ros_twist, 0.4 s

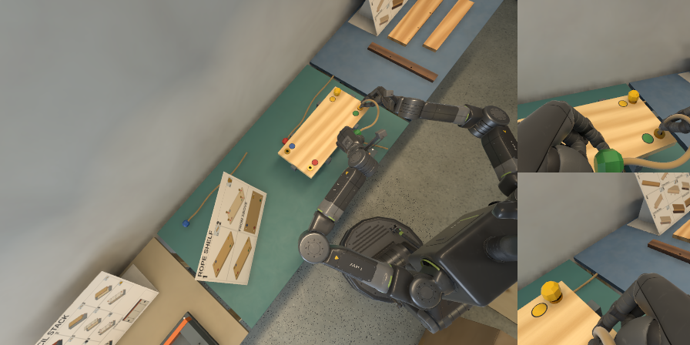R 644 -154 1075, 45 50 -74, 70 -71 -5, 0, tips 16 35 125, 17 51 125, 6 45 63, -10 43 56, -22 42 51. L 528 7 1161, 12 -63 -77, -98 -17 -1, 14, tips 16 -27 124, 15 -65 125, 7 -45 62, -10 -43 56, -22 -42 51. Base. Camera 274 475 2162, 33 -8 -94, -56 -82 -13

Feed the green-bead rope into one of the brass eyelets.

right_twist: {linear: {x: 0.001, y: -0.002, z: -0.036}, angular: {x: 0.00, y: 0.00, z: 0.00}}
right_gripper: {position: 0.000}
right_thumb: {thumb_x: 0.000, thumb_y: 0.000, thumb_z: 0.000}
right_index: {index_x: 0.000, index_y: 0.000, index_z: 0.000}
right_middle: {middle_x: 0.000, middle_y: 0.000, middle_z: 0.000}
right_ring: {ring_x: 0.000, ring_y: 0.000, ring_z: 0.000}
right_little: {little_x: 0.000, little_y: 0.000, little_z: 0.000}
left_twist: {linear: {x: 0.004, y: -0.001, z: -0.020}, angular: {x: 0.00, y: 0.00, z: 0.00}}
left_gripper: {position: 0.000}
left_thumb: {thumb_x: -0.004, thumb_y: 0.001, thumb_z: 0.001}
left_index: {index_x: 0.000, index_y: 0.000, index_z: 0.000}
left_middle: {middle_x: 0.000, middle_y: 0.000, middle_z: 0.000}
left_ring: {ring_x: 0.000, ring_y: 0.000, ring_z: 0.000}
left_little: {little_x: 0.000, little_y: 0.000, little_z: 0.000}
cmd_vel: {linear: {x: 0.000, y: 0.000}, angular: {z: 0.000}}
